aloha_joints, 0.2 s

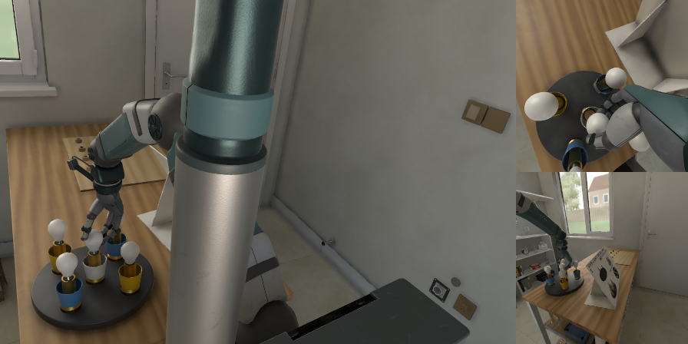R joints -8 40 87 53 73, 609 110 161, -25 55 -80, 33 -73 -60, 38, tips 15 19 125, 21 72 125, 4 72 125. Torso joints 614. Base. Camera -235 280 796, 71 -55 -44, -55 -82 14
[-0.131, 0.690, 1.513, 0.934, 1.275, 0.40, 0.015, 0.019, 0.125, 0.021, 0.072, 0.125, 0.004, 0.072, 0.125, 0.614, 0.000, 0.000, 0.000]

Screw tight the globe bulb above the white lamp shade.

[-0.142, 0.648, 1.595, 0.900, 1.783, 0.25, 0.017, 0.033, 0.122, 0.020, 0.064, 0.124, 0.004, 0.069, 0.124, 0.614, 0.000, 0.000, 0.000]
